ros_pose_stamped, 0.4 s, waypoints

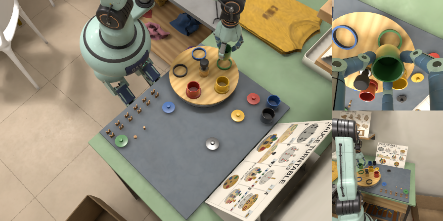R 379 179 174, -1 -2 -100, 99 -13 0, 44, tips 0 -29 147, 26 15 147, -26 15 146. Base. Camera 797 -463 1171, -36 27 -89, 71 70 -7
pose: {position: {x: 0.3794, y: 0.1794, z: 0.1743}, orientation: {x: 0.753, y: 0.658, z: -0.008, w: 0.004}}
gripper: {position: 0.0440}
thumb: {thumb_x: 0.0000, thumb_y: -0.0292, thumb_z: 0.1467}
index: {index_x: 0.0263, index_y: 0.0151, index_z: 0.1467}
middle: {middle_x: -0.0264, middle_y: 0.0154, middle_z: 0.1464}
base: {forward: 0.0000, left: 0.0000, turn_left: 0.000}

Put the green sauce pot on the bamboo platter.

pose: {position: {x: 0.3800, y: 0.1876, z: 0.1317}, orientation: {x: 0.753, y: 0.658, z: -0.003, w: 0.002}}
gripper: {position: 0.0294}
thumb: {thumb_x: 0.0000, thumb_y: -0.0182, thumb_z: 0.1429}
index: {index_x: 0.0124, index_y: 0.0068, index_z: 0.1410}
middle: {middle_x: -0.0133, middle_y: 0.0078, middle_z: 0.1411}
base: {forward: 0.0000, left: -0.0001, turn_left: 0.000}
